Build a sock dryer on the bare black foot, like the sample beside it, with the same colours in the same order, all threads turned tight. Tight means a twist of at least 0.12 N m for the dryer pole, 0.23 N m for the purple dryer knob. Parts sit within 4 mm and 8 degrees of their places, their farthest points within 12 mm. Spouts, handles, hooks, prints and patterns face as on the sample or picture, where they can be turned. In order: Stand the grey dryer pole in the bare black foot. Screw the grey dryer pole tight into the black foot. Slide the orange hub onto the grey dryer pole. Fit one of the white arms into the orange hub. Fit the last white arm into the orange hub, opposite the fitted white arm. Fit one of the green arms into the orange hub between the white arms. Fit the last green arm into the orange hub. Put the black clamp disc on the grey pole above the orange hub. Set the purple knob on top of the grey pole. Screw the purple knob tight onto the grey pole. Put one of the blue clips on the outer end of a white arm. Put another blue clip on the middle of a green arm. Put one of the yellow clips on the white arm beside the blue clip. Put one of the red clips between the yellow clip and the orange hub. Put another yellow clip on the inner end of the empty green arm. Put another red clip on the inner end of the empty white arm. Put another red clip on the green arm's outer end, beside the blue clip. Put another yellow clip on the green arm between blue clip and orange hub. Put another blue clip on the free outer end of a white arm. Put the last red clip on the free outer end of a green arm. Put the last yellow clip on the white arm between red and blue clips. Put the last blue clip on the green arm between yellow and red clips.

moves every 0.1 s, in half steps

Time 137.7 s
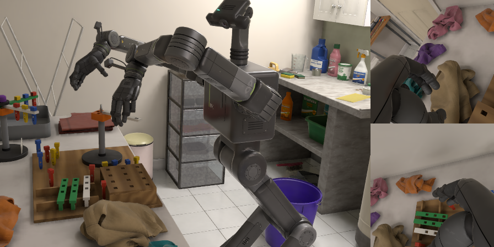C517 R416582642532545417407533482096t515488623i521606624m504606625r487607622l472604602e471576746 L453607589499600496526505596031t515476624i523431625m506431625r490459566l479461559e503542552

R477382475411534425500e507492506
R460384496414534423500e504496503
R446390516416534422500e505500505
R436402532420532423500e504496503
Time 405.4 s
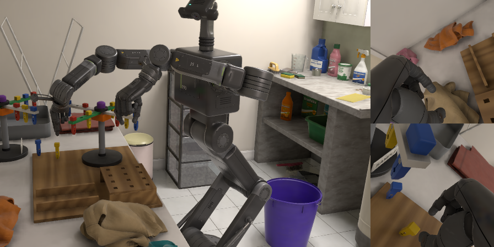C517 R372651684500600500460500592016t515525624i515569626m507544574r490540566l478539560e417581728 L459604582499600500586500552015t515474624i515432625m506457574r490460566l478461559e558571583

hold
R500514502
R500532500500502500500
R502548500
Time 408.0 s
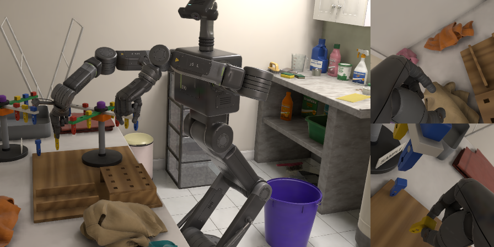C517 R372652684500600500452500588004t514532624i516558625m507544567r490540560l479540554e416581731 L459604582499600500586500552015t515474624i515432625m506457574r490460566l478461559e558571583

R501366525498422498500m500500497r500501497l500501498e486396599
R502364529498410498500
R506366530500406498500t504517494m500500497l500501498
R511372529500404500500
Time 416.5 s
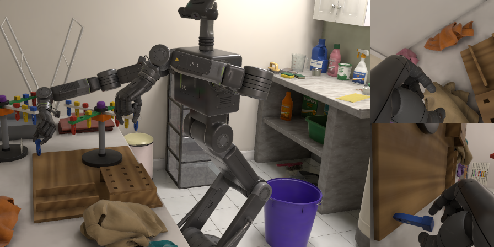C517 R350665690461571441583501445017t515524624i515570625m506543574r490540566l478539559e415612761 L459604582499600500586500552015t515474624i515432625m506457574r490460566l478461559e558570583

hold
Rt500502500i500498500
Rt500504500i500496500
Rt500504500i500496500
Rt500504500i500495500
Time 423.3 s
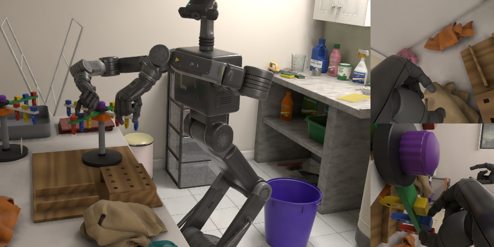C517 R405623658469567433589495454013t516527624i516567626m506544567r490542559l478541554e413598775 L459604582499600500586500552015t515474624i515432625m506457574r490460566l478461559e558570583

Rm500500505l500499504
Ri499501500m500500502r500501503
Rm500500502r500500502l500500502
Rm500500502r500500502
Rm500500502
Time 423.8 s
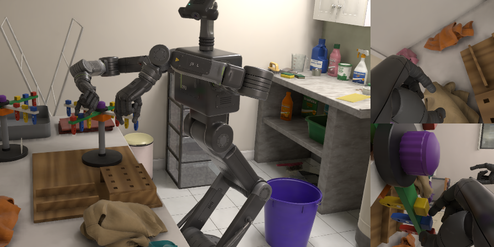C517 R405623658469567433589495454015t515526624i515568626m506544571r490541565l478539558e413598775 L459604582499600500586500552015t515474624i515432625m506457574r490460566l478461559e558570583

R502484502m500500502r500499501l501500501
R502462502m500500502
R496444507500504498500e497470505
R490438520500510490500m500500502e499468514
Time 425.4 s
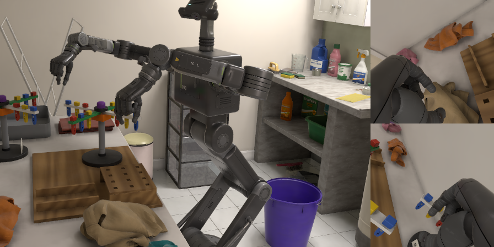C517 R370605714489597478463475411015t515526624i515568626m507544575r490540566l479539559e427582808 L459604582499600500586500552015t515474624i515432625m506457574r490460566l478461559e558570583

R432492603524580470500e509474508 Le500500500
R433492599526580475500
R444492587524572482500
R458496565518554489500
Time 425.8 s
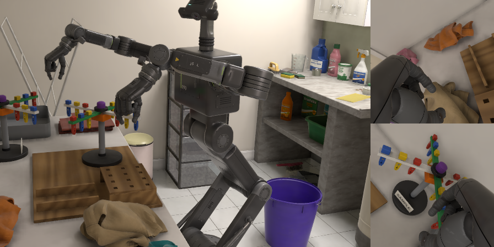C517 R358604734499600496420497440015t515526624i515568626m507544575r490540566l479539559e427578808 L459604583499600500586500552015t515474624i515432625m506457574r490460566l478461559e558570583

R476496540513532495500
R491496516507514497500
hold
R502498498
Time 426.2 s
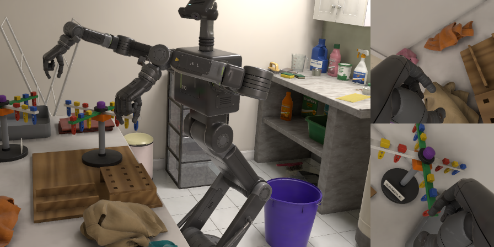C517 R356604738501600500415501448015t515526624i515568626m507544575r490540566l479539559e427577807 L459604582499600500586500552015t515474624i515432625m506457574r490460566l478461559e558570583

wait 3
R502498498
R503500496
hold
R502498498
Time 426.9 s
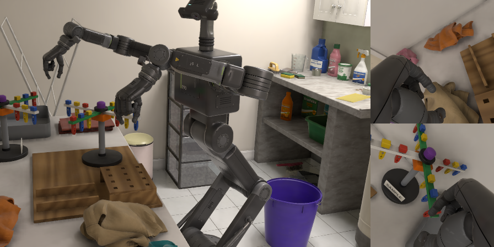C517 R356604737500600500415501448015t515526624i515568626m507544575r490540566l479539559e427577807 L459604583499600500586500552015t515474624i515432625m506457574r490460566l478461559e558570583

hold
hold
hold
hold
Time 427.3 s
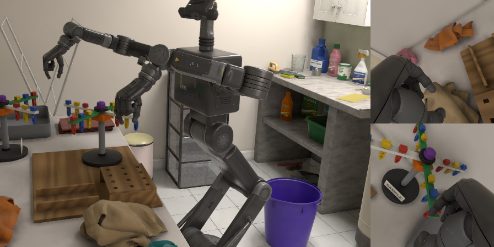C517 R356604737500600500415501448015t515526624i515568626m507544575r490540566l479539559e426577807 L459604583499600500586500552015t515474624i515432625m506457574r490460566l478461559e558570583

hold
hold
hold
hold
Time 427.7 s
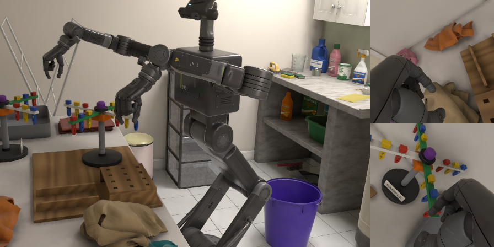C517 R356604737500600500415501448015t515526624i515568626m507544575r490540566l479539559e426577807 L459604583499600500586500552015t515474624i515432625m506457574r490460566l478461559e558570583

done
